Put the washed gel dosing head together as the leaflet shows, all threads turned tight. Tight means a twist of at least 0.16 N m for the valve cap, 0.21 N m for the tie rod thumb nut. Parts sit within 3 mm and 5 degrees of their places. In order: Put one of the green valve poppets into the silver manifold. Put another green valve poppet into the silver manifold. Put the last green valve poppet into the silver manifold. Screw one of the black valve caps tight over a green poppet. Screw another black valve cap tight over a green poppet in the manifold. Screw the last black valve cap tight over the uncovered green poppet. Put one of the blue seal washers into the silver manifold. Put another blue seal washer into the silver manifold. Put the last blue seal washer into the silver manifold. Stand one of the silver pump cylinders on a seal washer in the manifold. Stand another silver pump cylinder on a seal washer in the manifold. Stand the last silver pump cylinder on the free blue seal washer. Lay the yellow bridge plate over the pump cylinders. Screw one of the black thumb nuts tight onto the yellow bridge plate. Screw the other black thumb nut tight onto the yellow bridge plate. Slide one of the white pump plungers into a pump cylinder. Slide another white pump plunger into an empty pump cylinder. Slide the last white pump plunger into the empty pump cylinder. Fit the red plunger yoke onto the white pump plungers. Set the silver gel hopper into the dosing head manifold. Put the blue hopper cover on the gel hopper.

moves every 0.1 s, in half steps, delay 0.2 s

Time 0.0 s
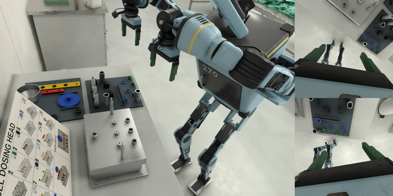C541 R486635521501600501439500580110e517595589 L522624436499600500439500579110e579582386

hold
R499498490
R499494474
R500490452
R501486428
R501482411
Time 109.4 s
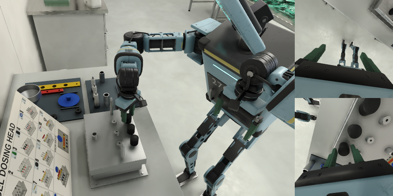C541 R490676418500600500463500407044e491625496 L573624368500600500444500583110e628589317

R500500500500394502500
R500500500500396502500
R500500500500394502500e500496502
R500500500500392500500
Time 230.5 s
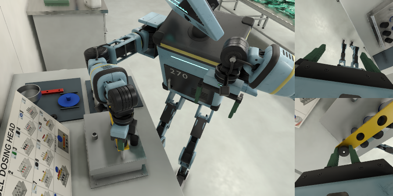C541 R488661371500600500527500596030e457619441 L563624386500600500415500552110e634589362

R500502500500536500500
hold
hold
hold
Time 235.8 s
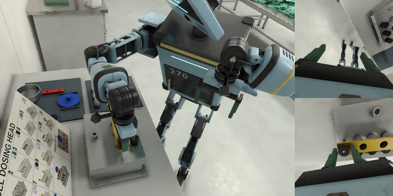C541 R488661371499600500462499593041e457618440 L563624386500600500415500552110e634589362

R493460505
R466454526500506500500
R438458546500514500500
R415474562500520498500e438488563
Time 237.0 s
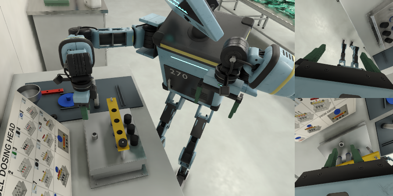C541 R445653403500600500500500600041e432614475 L563624386500600500415500552110e634590362

R409514567500524500503e481502572
R409518565500522500500e487504573
R409524567500522500500
R413526563500524500500
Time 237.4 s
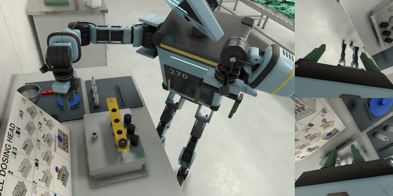C541 R428657416500600500515500599044e428616492 L563624386500600500415500552110e634590362

R415544564502524500500
R420554556500524500500
R433568550500522500500
R453572534500514502500
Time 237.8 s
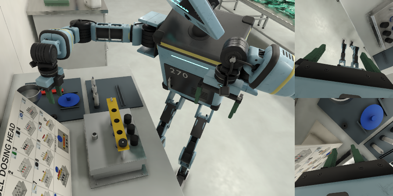C541 R409665429501600500532500595044e427619504 L563624386500600500415500552110e634589362

R473566519500506502500
R489550507
R496532501
R500516498500500500500
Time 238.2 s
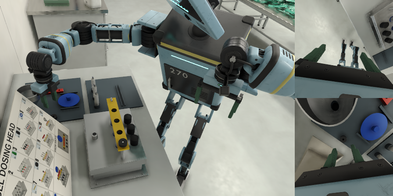C541 R402680434500600500538500592044e427623508 L563624386500600500415500552110e634589362

R502510500
hold
hold
hold
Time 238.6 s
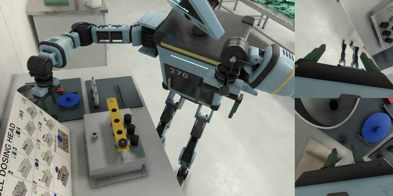C541 R403681434500600500539500592044e427624508 L563624386500600500415500552110e634589362

R498512498500496500500
R496528498500490500500e499502496
R496546498500484500500
R496558499500480502500
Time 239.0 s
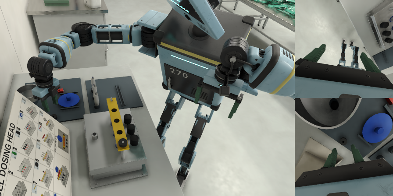C541 R402684434500600500535500594044e427624507 L563624386500600500415500552110e634589362

R496558499
R500556500500496500500
R500538500
R500522500
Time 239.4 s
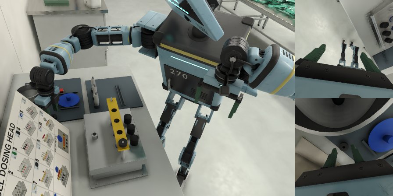C541 R402696434500600500526500596044e428628506 L563624386500600500415500552110e634590362

R500508500
hold
R500500500
R500500500500500500477
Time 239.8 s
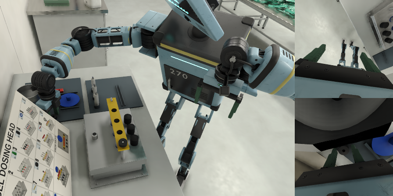C541 R402699434500600500527500596044e428629505 L563624386500600500415500552110e634590362

hold
hold
hold
hold
hold
